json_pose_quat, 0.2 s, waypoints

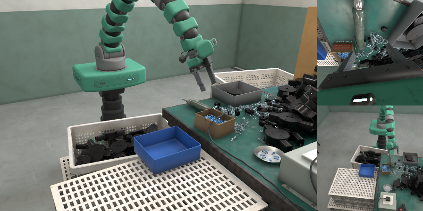R 684 195 114, 38 23 -89, -47 88 3, 91. Camera 1513 -467 473, -81 43 -40, 46 89 0
{"arm": {"position": [0.684, 0.195, 0.114], "rotation": [0.219, -0.234, 0.945, 0.070], "gripper": 0.091}}

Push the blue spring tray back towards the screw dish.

{"arm": {"position": [0.698, 0.130, 0.114], "rotation": [0.217, -0.186, 0.957, 0.052]}}
